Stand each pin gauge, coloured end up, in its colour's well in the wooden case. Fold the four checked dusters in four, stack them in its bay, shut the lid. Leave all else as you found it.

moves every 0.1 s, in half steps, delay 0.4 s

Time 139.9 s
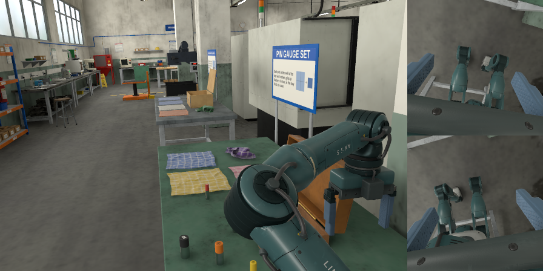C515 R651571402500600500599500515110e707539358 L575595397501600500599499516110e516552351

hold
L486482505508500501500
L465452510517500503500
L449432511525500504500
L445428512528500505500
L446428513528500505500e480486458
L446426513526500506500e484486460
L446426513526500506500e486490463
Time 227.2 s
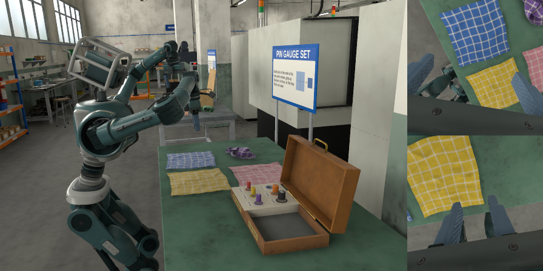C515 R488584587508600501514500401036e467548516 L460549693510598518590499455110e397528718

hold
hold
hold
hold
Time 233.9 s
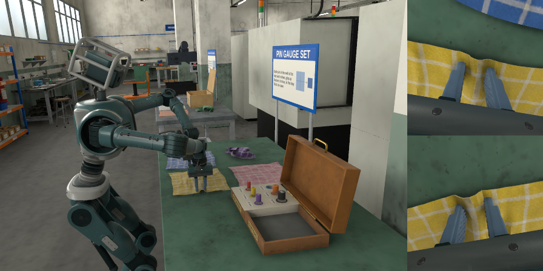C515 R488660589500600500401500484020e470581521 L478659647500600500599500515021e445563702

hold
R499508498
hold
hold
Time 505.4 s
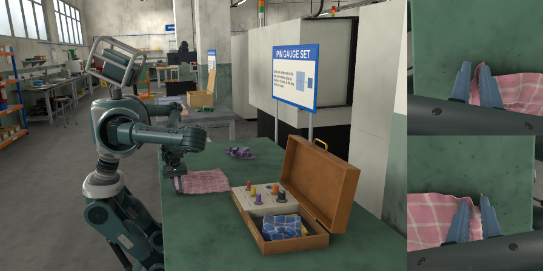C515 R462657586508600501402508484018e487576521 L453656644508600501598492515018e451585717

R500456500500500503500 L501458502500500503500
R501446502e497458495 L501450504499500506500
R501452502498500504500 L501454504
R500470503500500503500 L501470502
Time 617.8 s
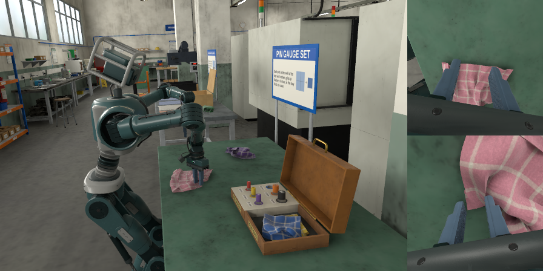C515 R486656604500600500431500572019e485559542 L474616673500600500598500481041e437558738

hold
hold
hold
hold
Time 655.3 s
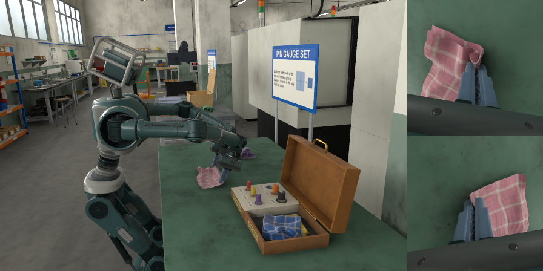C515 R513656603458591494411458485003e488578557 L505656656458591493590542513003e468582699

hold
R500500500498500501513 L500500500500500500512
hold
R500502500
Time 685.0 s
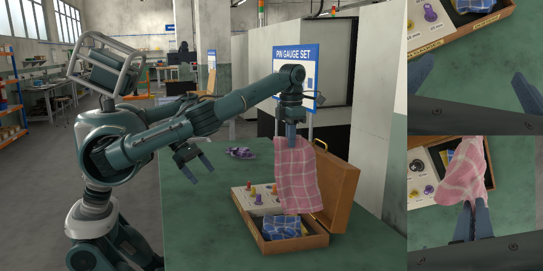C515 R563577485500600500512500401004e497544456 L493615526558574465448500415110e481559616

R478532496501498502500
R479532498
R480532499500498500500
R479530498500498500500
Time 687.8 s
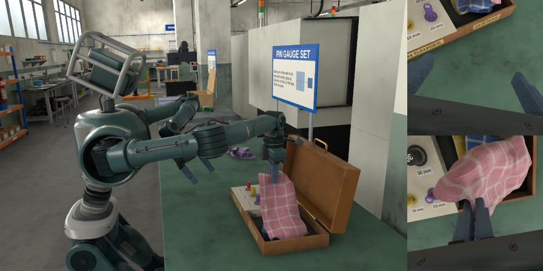C515 R554617507500600500514500401004e501560455 L493615526558574465448500414110e481559616

R500528524
R500526522
R502516513
hold
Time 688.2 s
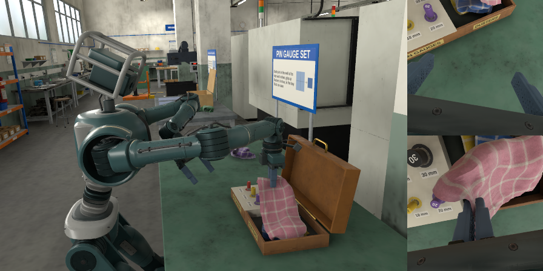C515 R555623512499600500515500401004e503563459 L493615526558574465448500414110e481559616

hold
hold
R498504511496500498500
R497508519492500499500
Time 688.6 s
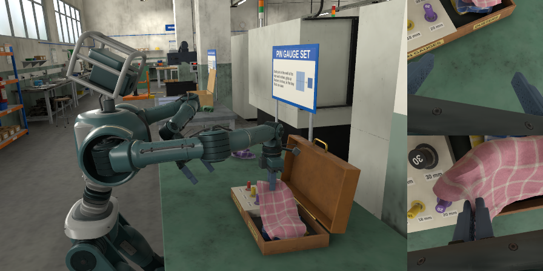C515 R555626515500600500515500401004e503565462 L493615526558574465448500415110e481559616

R496508525490498500500
R497508524492498499500
R497508524490500497500
R497510524490500497500
R497508524492500499500
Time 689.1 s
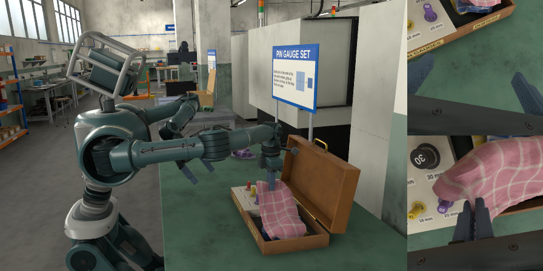C515 R554627518500600496515496401004e504565467 L493615526558574465448500414110e481559616

R498508521492500499500
R498508521490500497500
R498508521489500498500
R499508520489500498500
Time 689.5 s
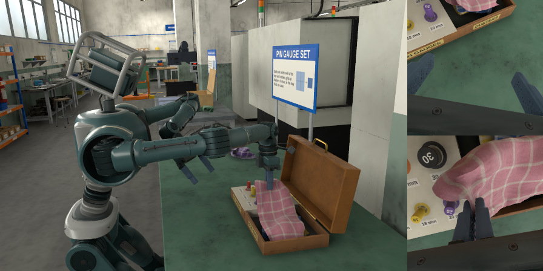C515 R554629523502599490515489402004e504565474 L493615526558574465448500414110e481559616

R498508518492500499500
R499504513
hold
R500500500
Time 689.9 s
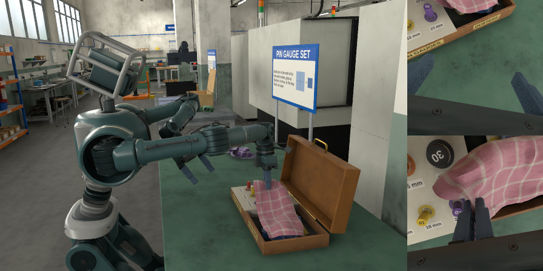C515 R554631528503598482515482403004e503566482 L493615526558574465448500414110e481559616

hold
hold
R499500498
R500496490503500500500
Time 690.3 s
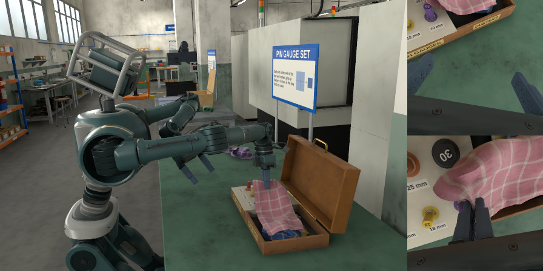C515 R553631530503598480515480403004e503567485 L493615525558574465448500415110e481559616

R501490480508500501500
R502488474512500504500
R502488474512500504500
R502488474511500502500
R502488474511500502500
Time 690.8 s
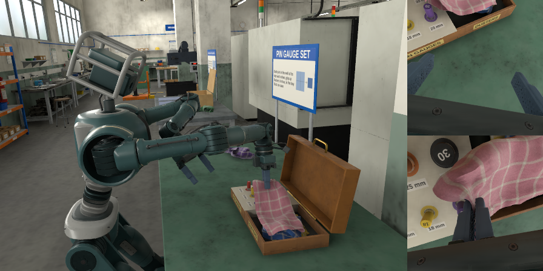C515 R553631528503598482515482403004e504566481 L493615526558574465448500415110e481559616

R503492476512500504500
R503496476512500504500e497492461
R503498476511500502500e496496459
R503496476513500501500e497502458
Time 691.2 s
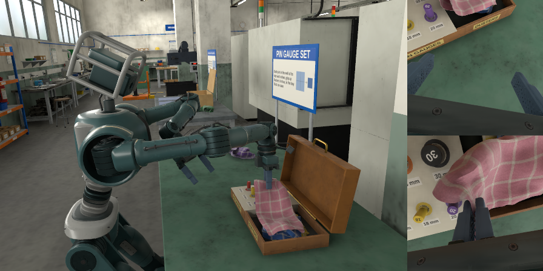C515 R554628522501600491515491402004e504565471 L493615526558574465448500415110e481559616

R501498477511500502500e495502462
R503498476511500502500e496502466
R503498476511500502500
R503498476514500502500
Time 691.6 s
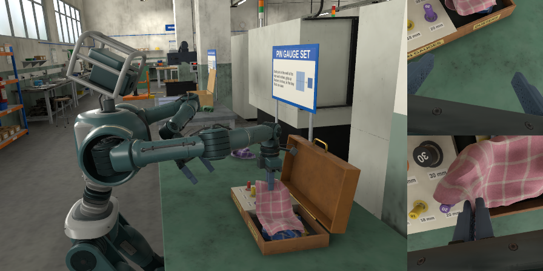C515 R554627517500600500515500401004e503565463 L493615526558574465448500415110e481559616

R501502477514500502500
R504506478514500502500
R504510478511500502500
R503510476511500502500
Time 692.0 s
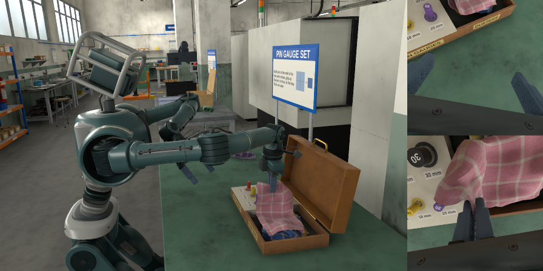C515 R554627512499600509515509402004e502565455 L493615526558574465448500415110e481559616

R503510476514500502500
R503508476514500502500
R504508478514500502500
R504510478514500502500
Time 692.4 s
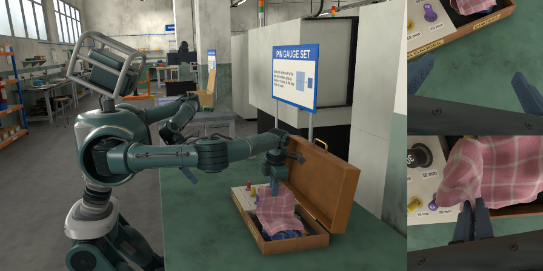C515 R555629507497598519515519403004e501568448 L493615526558574465448500415110e481559616

R504514478514500502500
R504518478514500502500
R502522479516500501500
R502522479517500503500
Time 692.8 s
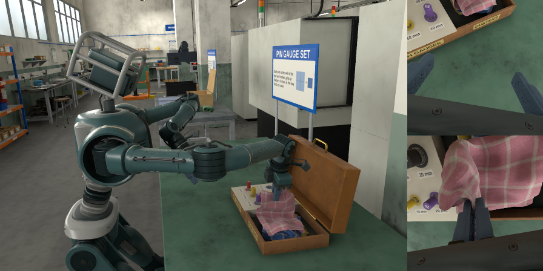C515 R555631503495596528515528405004e499571442 L493615526558574465448500415110e481559616

R502520479517500503500
R503520481515500504500
R503522483511500502500
R502524486508500501500
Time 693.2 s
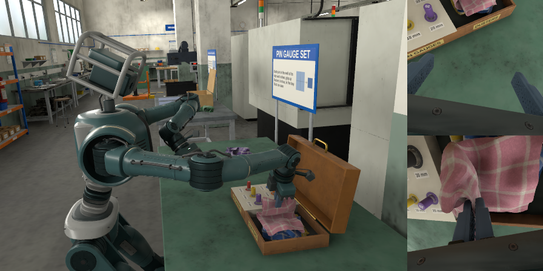C515 R556635498494592538514539409004e496576437 L493615526558574465448500415110e481559616

R502524489507500500500
R502524489507500500500
hold
R500504497
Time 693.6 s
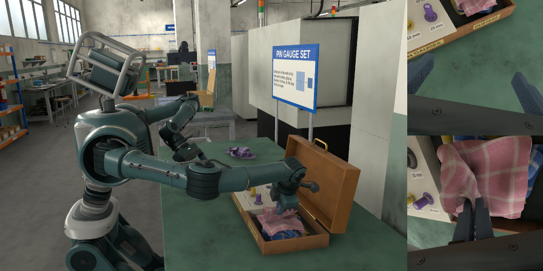C515 R556640494492588546514547413004e495580435 L493615526558574465448500415110e481559616

R500500500
hold
R500500500501500502536
hold
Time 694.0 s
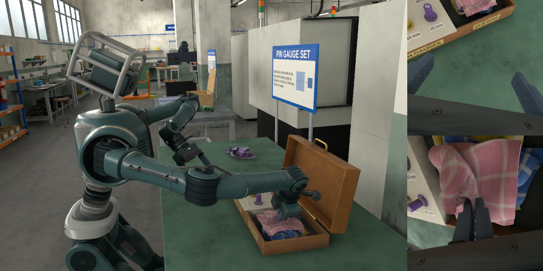C515 R557643493493587549514549414004e494583434 L493615526558574465448500415110e481559616

R500500500500500500500
hold
R500500500
hold
hold
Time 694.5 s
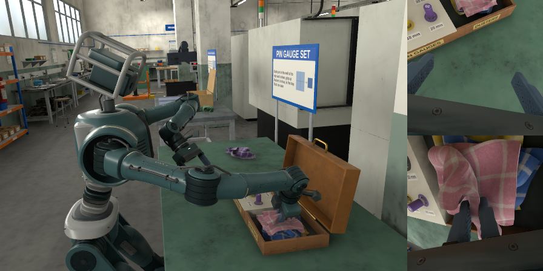C515 R557643493492587549513550414022e494583434 L493615526558574465448500415110e481559616

hold
R501488492497500500500
R504476485494500499500
R505468479494500499500
R503470481494500499500
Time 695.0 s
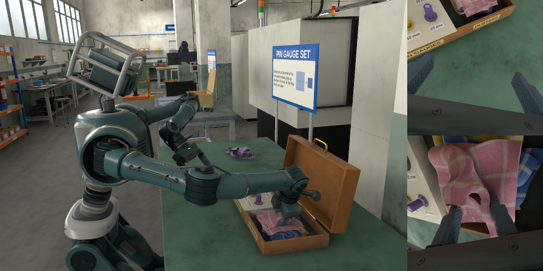C515 R557643493492587549514550414040e494583434 L493615526558574465448500415110e481559616

R503470481494500499500
R503470483493500500500
R501468494486502498500
R501468509478502496500
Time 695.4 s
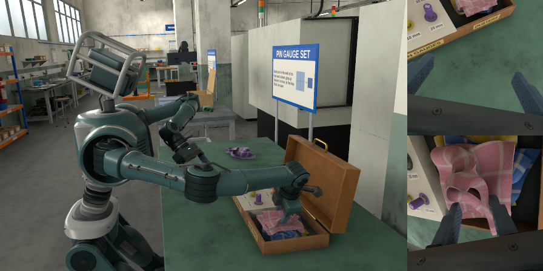C515 R557638489493588546514547413040e494579433 L493615526558574465448500415110e481559616

R500468517473502497500
R498470518473502497500e515462529
R499470516475502496500e511462526
R499468516475502496500e512464531
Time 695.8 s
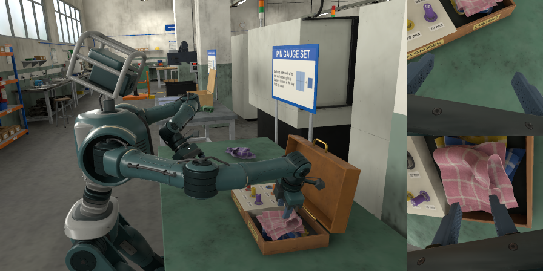C515 R558631487494592539513539409040e494574434 L493615525558574465448500415110e481559616

R499468516473502497500
R499468516476502497500
R500480510484502499500
hold
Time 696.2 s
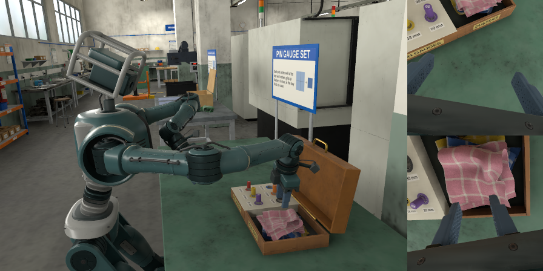C515 R558624491498598518513519403040e497567440 L493615525558574465448500415110e481559616

hold
hold
R520530508497500500535
R539562514493500497500
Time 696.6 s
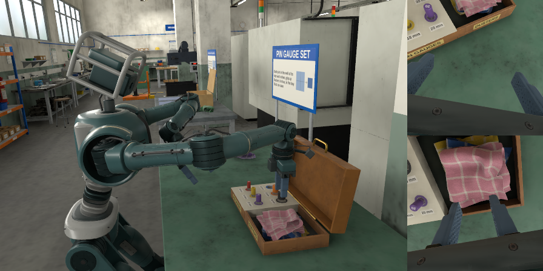C515 R558619493499600507512507401040e499563445 L493615526558574465448500415110e481559616

R547580518492500499500
R545570515492500499500
R527544511
R511516505
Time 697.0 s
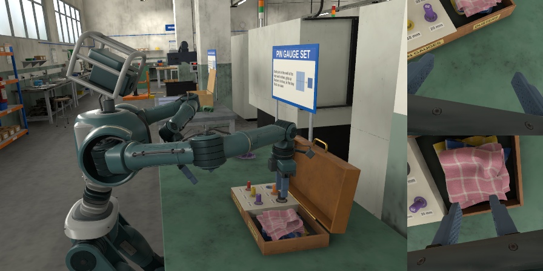C515 R560623494499600505512505401047e501566450 L493615525558574465448500414110e481559616

hold
hold
hold
R500504500
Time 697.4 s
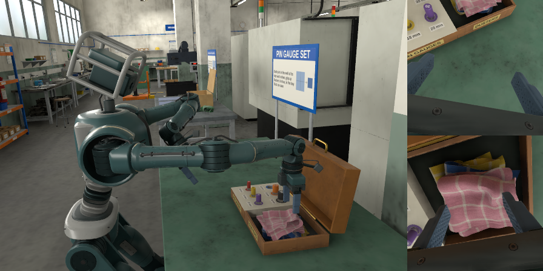C515 R568635497499600500512500401075e503571460 L493615526558574465448500414110e481559616

R500508500
R500512500
R500512500
R500512500
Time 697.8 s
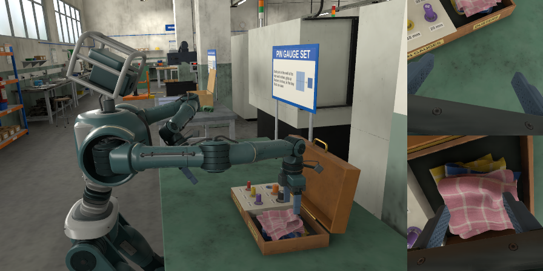C515 R568635497500600501512501401075e503571460 L493615526558574465448500415110e481559616

R500512500
R500512500
R500512500499500498500
R500512500
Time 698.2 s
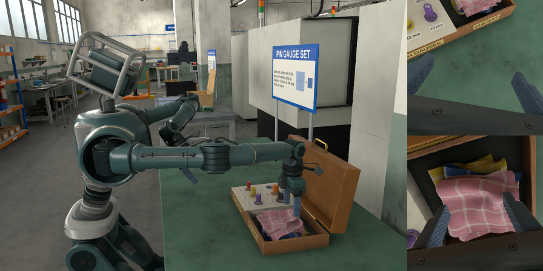C515 R568638497500600500512501401075e504573460 L493615526558574465448500415110e481559616

R500512500
R502512499
R500512500
R500512500
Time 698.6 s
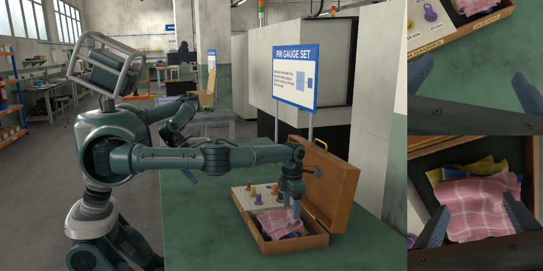C515 R568641497500600500512500401075e504574460 L493615526558574465448500414110e481559616

R500512500
R500512500
R500512500
R500512500
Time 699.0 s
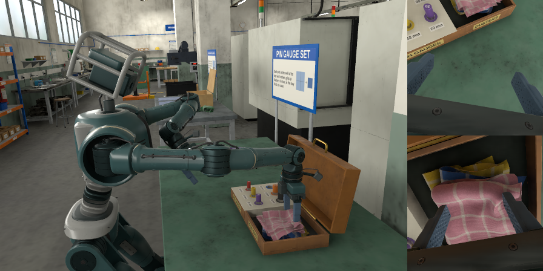C515 R568643497500600500512500401075e504575460 L493615526558574465448500415110e481559616

R500512500
R500512500
R500512500
R500512500
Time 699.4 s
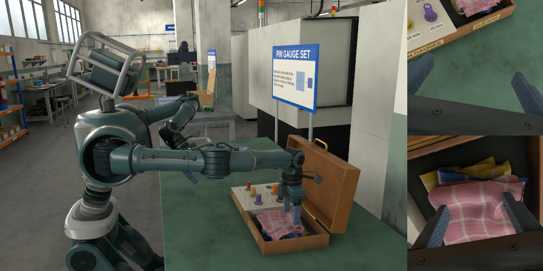C515 R568646497500600500512500401075e504577461 L493615526558574465448500415110e481559616

R500512500
R500512500
R500512500
R500512500
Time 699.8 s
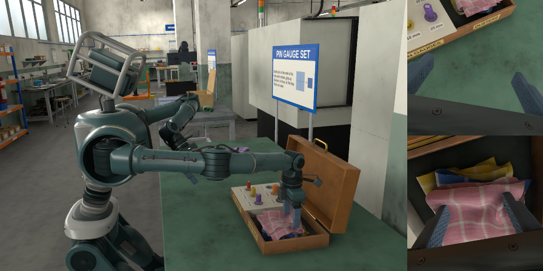C515 R568648497500600500512500401075e504578461 L493615526558574465448500415110e481559616

R500512500
R500510500
hold
hold
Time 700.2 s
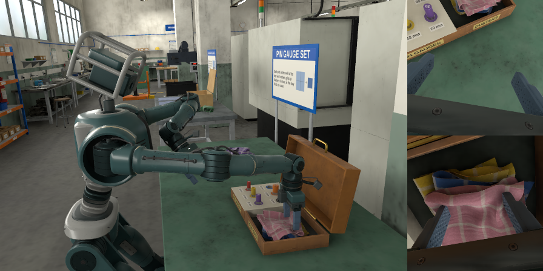C515 R568650497500600500512500401075e504579461 L493615526558574465448500415110e481559616

hold
R494466499500508500500
R488432501500516500500
R484412501500518500500
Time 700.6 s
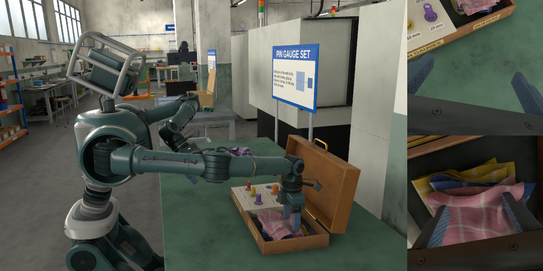C515 R568651497500600500512500401075e504580462 L493615526558574465448500415110e481559616

R484418501500518500500
R491448501500512500500
hold
R500500500
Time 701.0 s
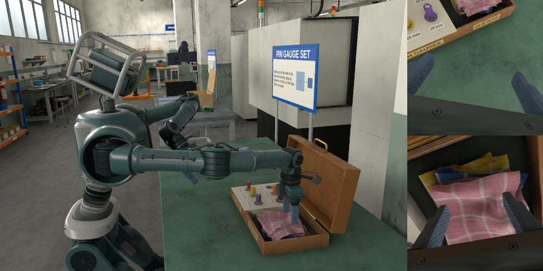C515 R565638497501600500501500400075e503573457 L493615525558574465448500415110e481559616

hold
R498496501500500500513 L501500504500498503478
R486480505501498502500 L507496524504490512500
R473462507501494502500e493470480 L516490547509482520500
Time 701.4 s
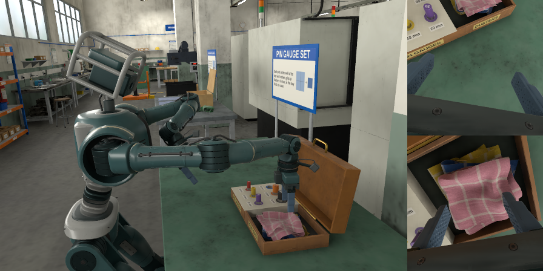C515 R565633497501600500498500400075e503570456 L493615526558574465448500415110e481559616

R467452509500492500500 L518486558512478524500
R465450510498494501500 L518488561510476525500
R465452510500494503500 L518488561510476525500
R468454510501494502500 L522490560511476526500
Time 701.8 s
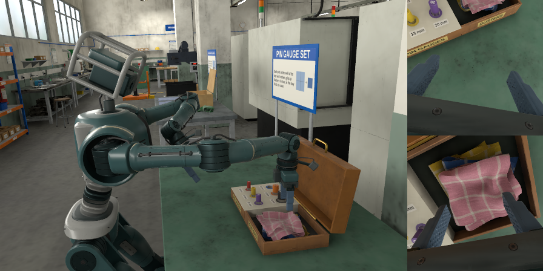C515 R562630498500600500500500400075e502567453 L495614530554579472454499411088e479557619

R473468514500490500500 L543496555508476529500
R480480521500488500500 L570502551503476529500
R486488525498486501500 L583506549503476529500e503508500
R484488523500486500500 L583506549503476529500e509506489
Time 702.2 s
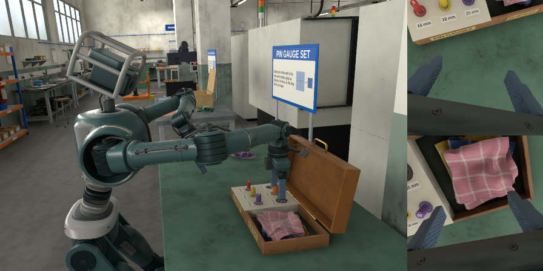C515 R554618500500600500505500400088e500561449 L501611545540591488472500404088e474554625

R483488521500488500500 L581504546503478529500
R483488521500488500500 L581506546503478529500
R484490523500486500500 L584504546502476528500
R486490522501488502500 L577504544503476525500
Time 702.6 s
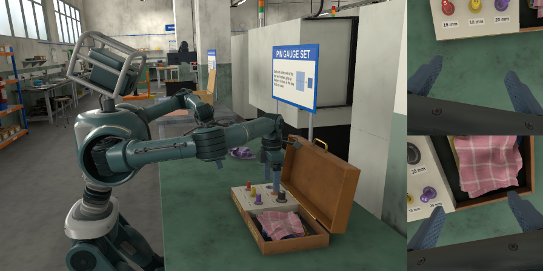C515 R551616505500600500514500401088e500559450 L516612553523597495488498401088e475556626

R490492514501492502500 L549502529501486516500
hold
hold
R500500500
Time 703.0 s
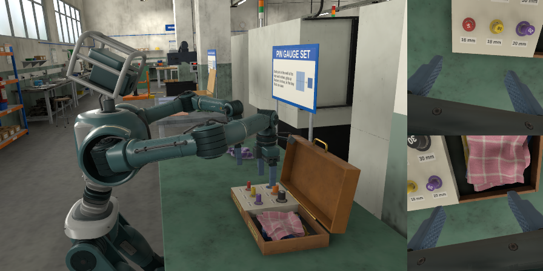C515 R548613509499600500523500403088e500558452 L533613563502600499504499400088e480559617

hold
B500501500
B500503500
B500505500
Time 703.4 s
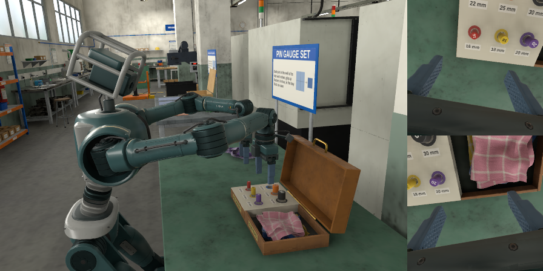C515 R548613510499600500524501403088e500558452 L535613564499600500506500400088e481559616

B500508500
B500510500
B500512500
B500513500
B500515500
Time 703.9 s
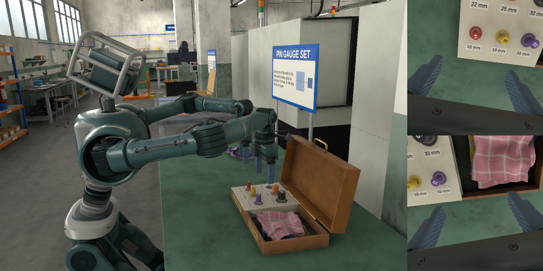C515 R547613512499600500524501403088e500558454 L535613565500600500506500400088e480559618

B500518501
B500520501
B500522500
B500523500
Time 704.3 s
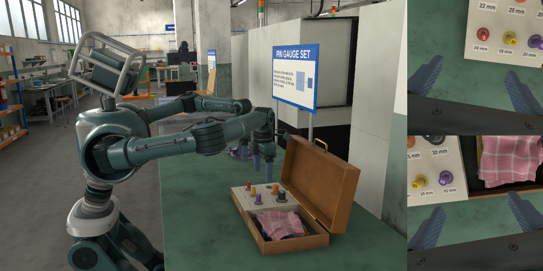C515 R547613517499600500524501403088e499558460 L534613571500600500506500400088e480559623

B500525500
B500527500
B500529500
B501530501
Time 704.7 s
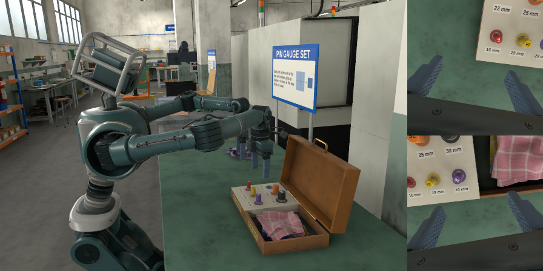C515 R545613527499600500524501403088e498558469 L533613581500600500506500400088e478559632

B501531501
B500533500
B500534500
B500535501
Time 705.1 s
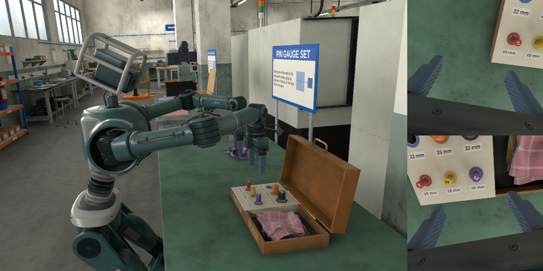C515 R544613537499600500524501403088e497558481 L531613591500600500506500400088e476559644

B500536501
B500538500
B500539500
B500539501
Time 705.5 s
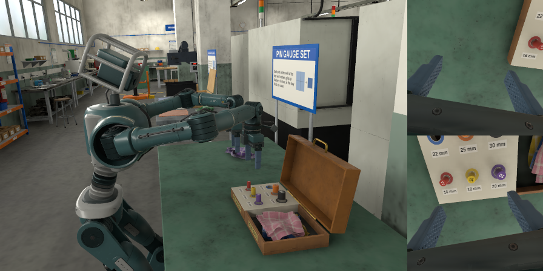C515 R542613551499600500524501403088e495558495 L529613605500600500507500400088e474559659

B500540501
B500540500
B500541500
B500541501
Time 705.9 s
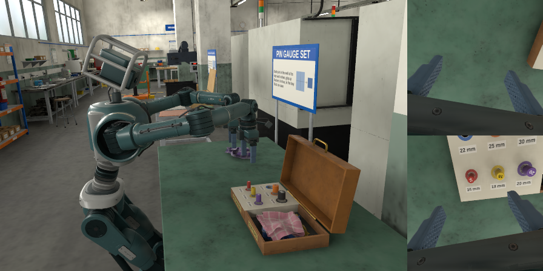C515 R540613567499600500525501403088e492558512 L527613621500600500507500400088e472559675

B501542501
B501542500
B500542500
B500541501
